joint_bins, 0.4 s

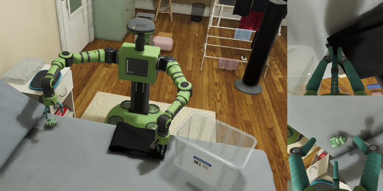R joints 99 60 -104 68 -83 87 -72, 525 -451 124, 0 0 -100, 98 -18 0, 102. L joints 88 31 -102 57 93 -79 -154, 608 258 50, 2 3 -100, 1 -100 -3, 14. Torso joints 375. Camera 1692 281 1222, -80 -11 -58, -18 98 6

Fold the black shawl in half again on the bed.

128 128 128 128 128 128 128 255 126 126 128 125 128 130 128 61 128
